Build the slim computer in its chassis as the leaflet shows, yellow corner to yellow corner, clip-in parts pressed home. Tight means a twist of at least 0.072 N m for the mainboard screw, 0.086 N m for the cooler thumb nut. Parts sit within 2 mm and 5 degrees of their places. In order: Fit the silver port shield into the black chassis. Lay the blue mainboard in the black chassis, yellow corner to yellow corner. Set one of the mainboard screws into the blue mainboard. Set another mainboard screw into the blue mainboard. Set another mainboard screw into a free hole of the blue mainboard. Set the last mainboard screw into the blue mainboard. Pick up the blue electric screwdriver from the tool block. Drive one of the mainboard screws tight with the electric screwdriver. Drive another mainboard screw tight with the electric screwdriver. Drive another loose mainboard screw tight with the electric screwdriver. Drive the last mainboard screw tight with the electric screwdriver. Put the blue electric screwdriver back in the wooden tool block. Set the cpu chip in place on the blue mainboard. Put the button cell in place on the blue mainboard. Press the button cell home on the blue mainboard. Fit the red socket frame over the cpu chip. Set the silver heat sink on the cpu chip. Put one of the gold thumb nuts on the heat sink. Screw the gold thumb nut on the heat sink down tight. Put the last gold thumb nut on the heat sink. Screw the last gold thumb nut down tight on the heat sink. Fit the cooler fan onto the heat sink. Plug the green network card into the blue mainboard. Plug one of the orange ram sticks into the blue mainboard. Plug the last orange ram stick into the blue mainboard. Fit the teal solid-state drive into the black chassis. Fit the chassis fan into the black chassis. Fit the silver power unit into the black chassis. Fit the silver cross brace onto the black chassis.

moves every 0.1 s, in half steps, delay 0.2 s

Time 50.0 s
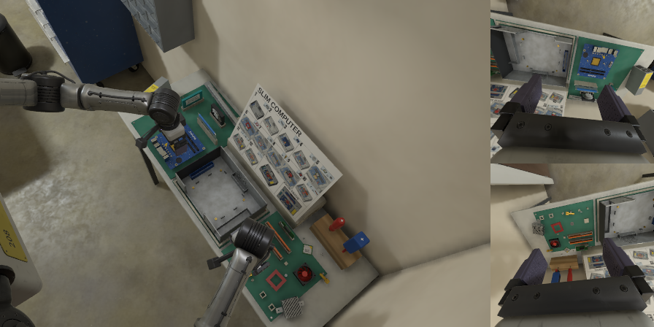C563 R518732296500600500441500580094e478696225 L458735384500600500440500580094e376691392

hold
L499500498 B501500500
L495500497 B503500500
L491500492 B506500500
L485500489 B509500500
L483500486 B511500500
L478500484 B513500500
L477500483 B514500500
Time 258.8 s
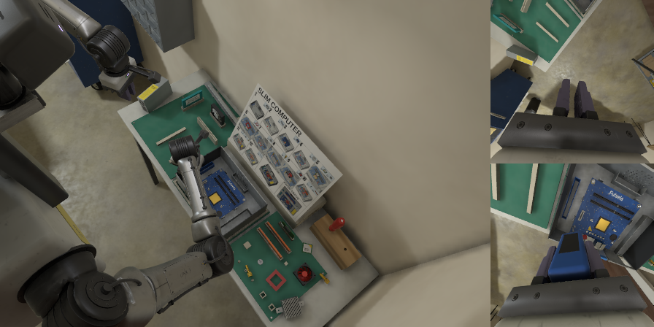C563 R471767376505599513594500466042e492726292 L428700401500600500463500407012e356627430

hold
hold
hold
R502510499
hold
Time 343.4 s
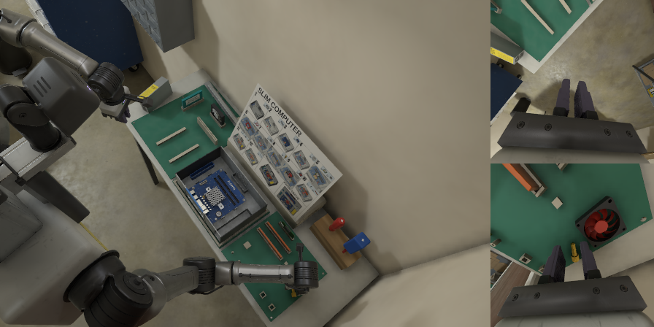C563 R564803287500600500599500514028e483771288 L416734403500600500472500404012e342661425

hold
hold
R499504498
R500518494
R499530493
R499532493
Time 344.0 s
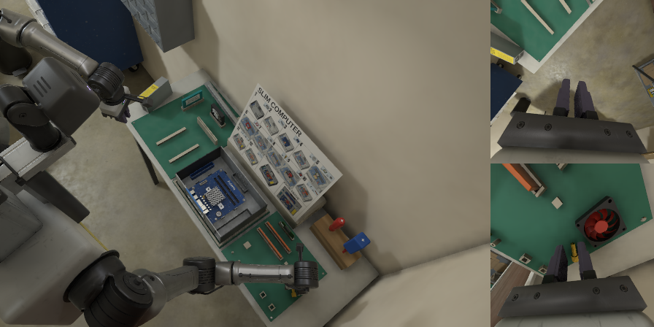C563 R564804286500600500599500514020e483771288 L416734403500600500472500404012e342661425

R499526496
R500522497
R500516500
R500510500500498500500
R500506500
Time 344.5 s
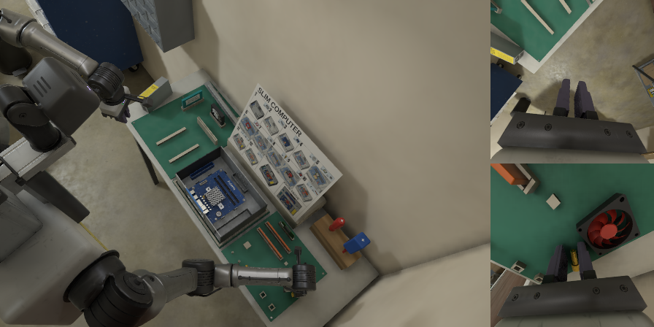C563 R564811285500600500599500514020e482772286 L416734403500600500472500404012e342661425

R500504500
hold
hold
R500500500500500500492
hold
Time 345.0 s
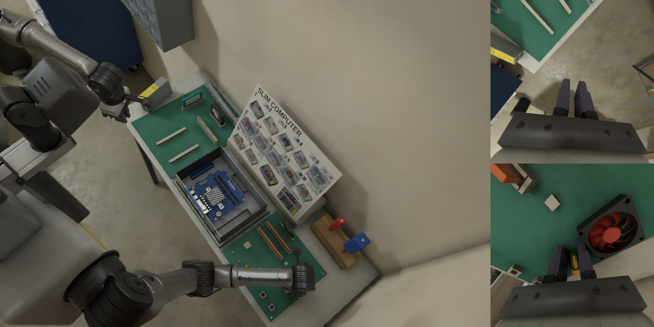C563 R564813285500600500599500515020e482772286 L416734403500600500472500404012e342661425

hold
hold
R500500500500500500495
hold
R500500500500500500497
hold
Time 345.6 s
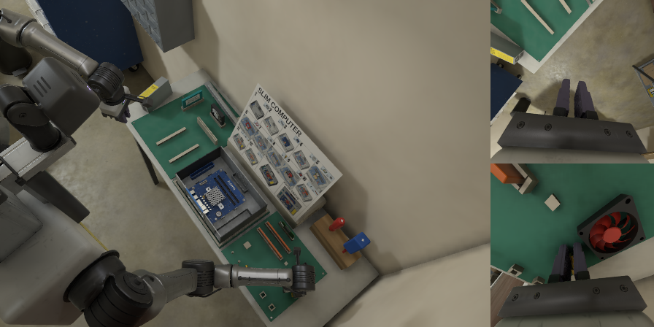C563 R564812285500600500599500515009e482772286 L416734403500600500472500404012e342661425

R500500500500500500497
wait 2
R498474501502498499500 L519508486493484498515
R494452505502490496500 L541518467483466496500
R482448516502468487500 L563528451472448495500
R464462526500446479500 L574532441466438498500e571522512
R451472532499434474500 L575534437463434500500e573528511
R451476535498430470500 L578534437460434503500e575530507
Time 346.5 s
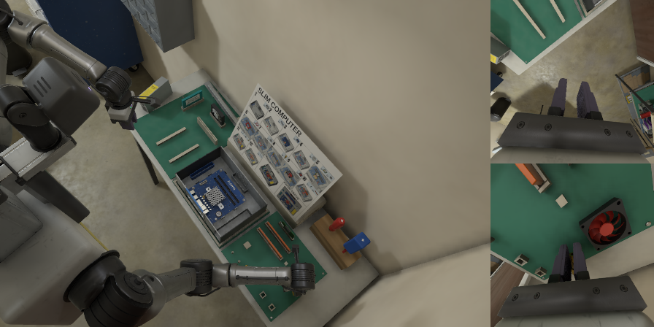C563 R562805287504600501597495524008e479773286 L424738397504599489494489401025e350663427

R454476535495428467500 L581534438458434507500e573540505
R454476535492428467500 L582534436458436513500e572544504
R452474536487430466500 L580534436456438517500e569548501
R454474535484432466500 L581532438455440518500
R454474535480434465500 L579532439455442521500
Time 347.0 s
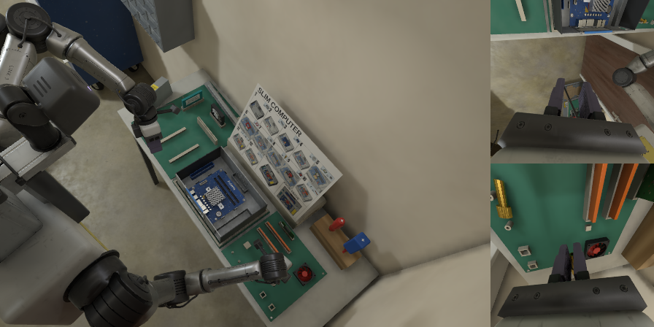C563 R551798295526596507565477572008e461780277 L442746383513592463545461419027e369672429

R452474534477436464500 L579532439454444527500
R452474534473438463500 L578532437452446531500
R454474535472438461500 L581530438451450532500
R452474536469440461500 L579530439449454536500
R452472534466444461500 L581530440448456537500
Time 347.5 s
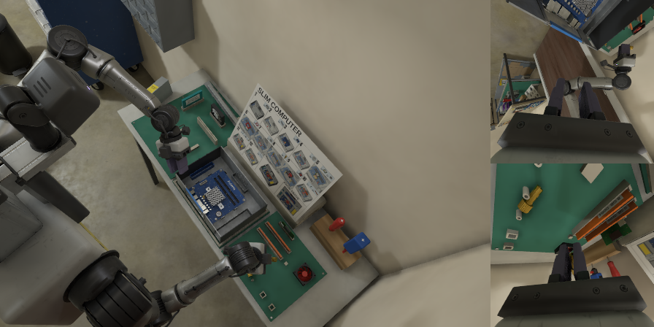C563 R538791304549586514505482598008e448782259 L463754366521575437584453473027e387688426

R452472534462446459500 L579530439448460540500
R452472534460448458500e513488439 L579530439447464543500
R452472534458452457500 L578530440446468544500
R452472534455456457500 L576528444449472545500
R452472536451458455500 L563524453456480538500
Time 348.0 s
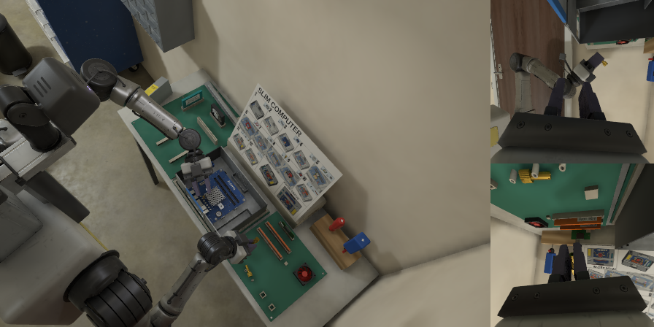C563 R524783314571567521451526583008e446780242 L486763349529547417596490528027e403710417

R452472536451460455500 L546518468468486528500
R452472534448464455500 L525510483482492516500
R454472532449468457500
R461476528457476463500
R472482522468484472500
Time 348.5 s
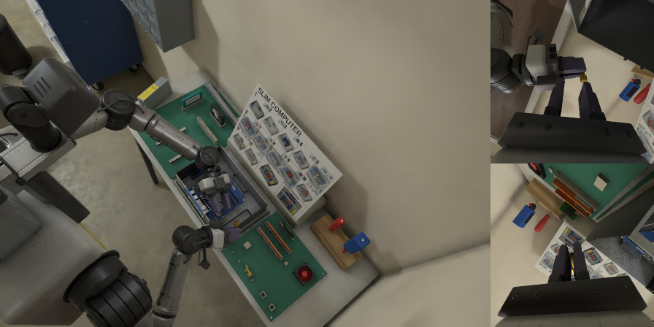C563 R512776323586545525448576539008e451778236 L500768338532526409587530540027e413725404

R484490512481492485500
hold
hold
hold
hold
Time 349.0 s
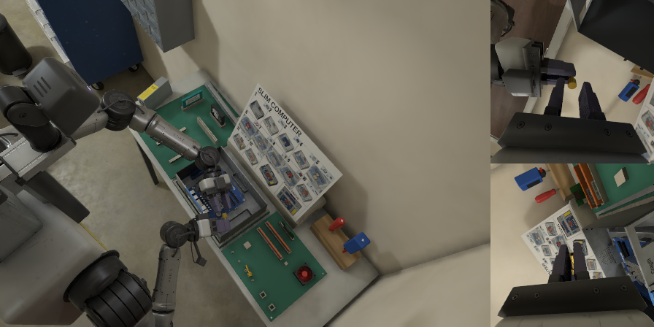C563 R505772327591533527463592512008e454778237 L500768338533526409587530540027e413725404

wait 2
L505502490497504500500
L509504479497506500500
L509506474497506500500
L507506478
L504504486
hold
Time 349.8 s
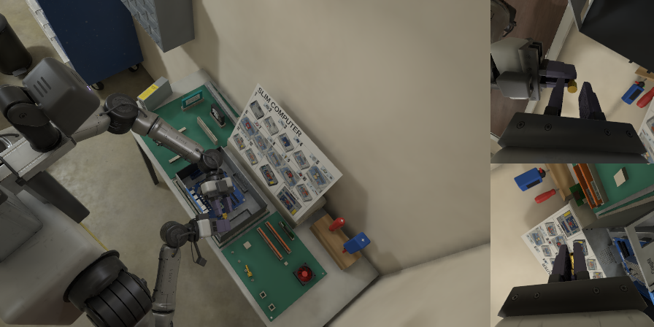C563 R505772327591533527463592512008e454778237 L502769335530524408588530537027e416726401

hold
L500500503500500500473
hold
L500500500
hold
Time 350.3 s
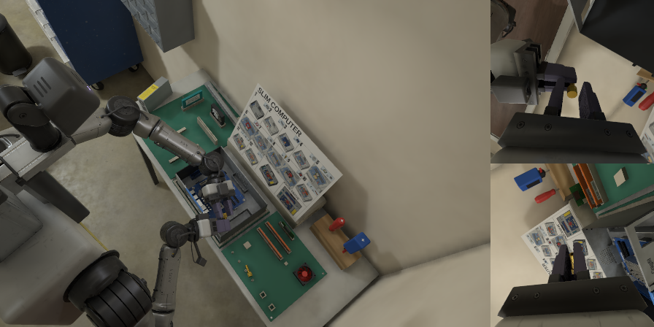C563 R505772327590533527463592513008e454778237 L502770333529524408588531536027e417727400

hold
hold
hold
hold
R500500500500500500516
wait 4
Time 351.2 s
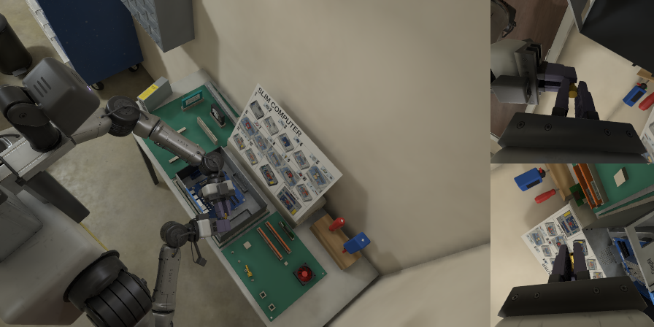C563 R505772327590533527463592513008e454778237 L502770333529524408588531536014e417727400

hold
R490496498e502498496 L496496511
R471490491 L489492530
R476488476498500507500 L486488544
R504492456496500520500 L484490546
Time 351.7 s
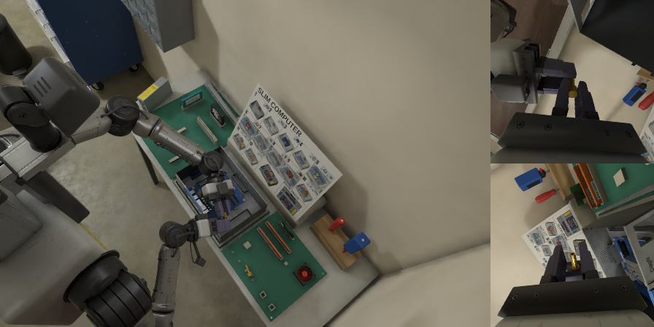C563 R504771327591533527463592513024e454778237 L502769335530524408588531536014e416727400

R543494439491500529500 L489492533
R566496429488500535500 L498494515
R573498429487500537500 L501498504
R572498430490500538500
R562498441491500532500
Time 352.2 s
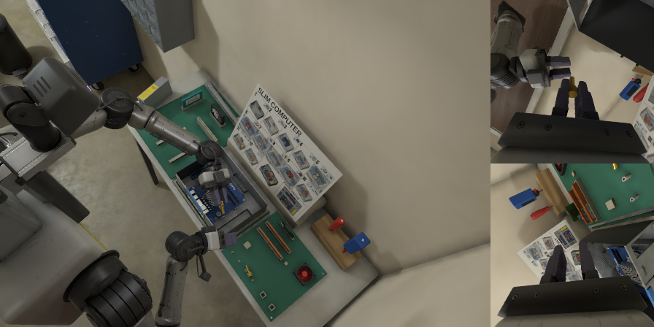C563 R511769313581554524443582507024e457775229 L499767343530524408588531536014e412724405

R546498455493500525500
R527500474496500517500
R511500488
hold
hold
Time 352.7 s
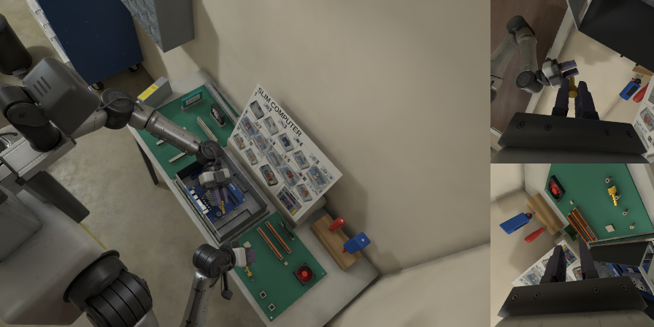C563 R523769301566572520426567502024e470770221 L499767343530524408588531536014e412724405

hold
Le496510498
Le488524495
R500500500 Le482536492
Le482542489
Le484542485
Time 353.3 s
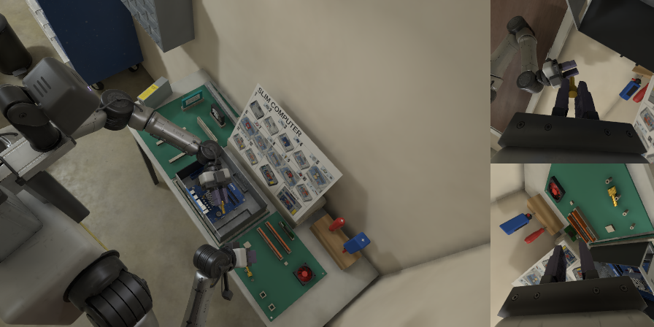C563 R523769301566572520426567502024e470770221 L499767343529524408588531536014e411727404

Le486540483
hold
hold
hold
hold
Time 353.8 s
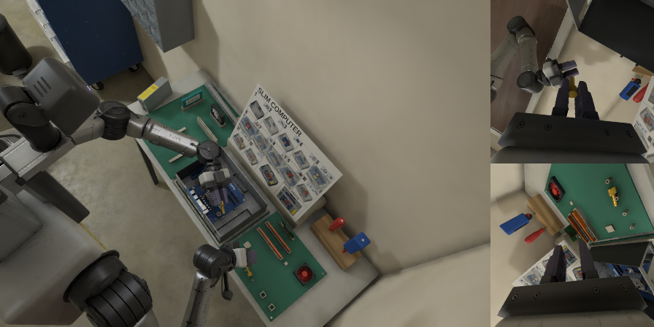C563 R523769301566572520426567502024e470770221 L499767343529524408588531536014e407736401

hold
L493512514518500506500
L487526527539500514500
L481536545558500518500
L477544552569500522500
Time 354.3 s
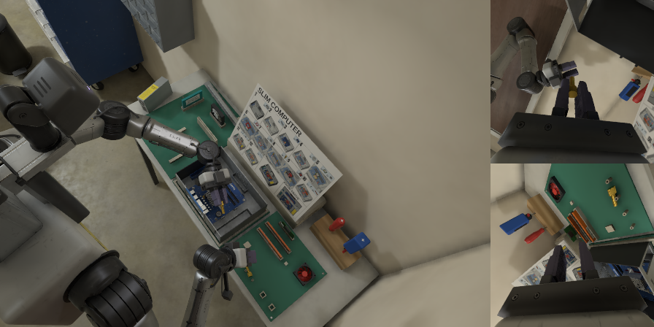C563 R523769301566572520426567502024e470770221 L499767343529525408588531536014e408734402

L473546558575500525500e531384526
L472546559576498527500
L472544562576498527500
L472540562575500525500
L473540560573500524500
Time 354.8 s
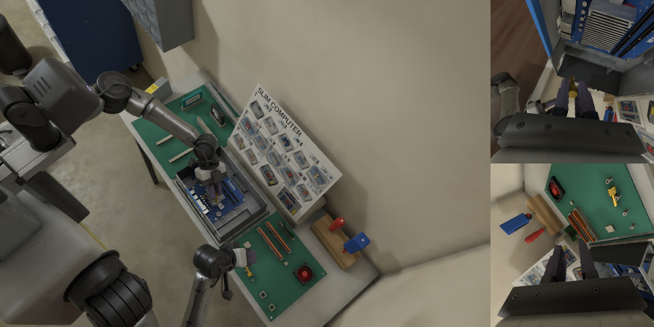C563 R523769301566572520426567502024e470770221 L492779357518580443582520554014e414708410

L476542555567498522500
L483546536544498514500e540494457
Re507498499 L492546515522500507500e514536483
L495534504
R500502500498500501500
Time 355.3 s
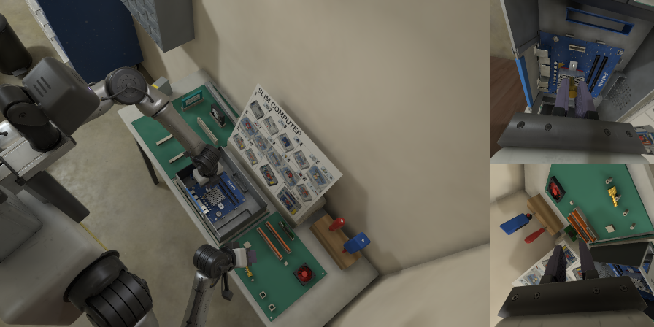C563 R523769301566572520426567502024e470769221 L486790372501600497579501561014e429690399

hold
hold
hold
hold
hold
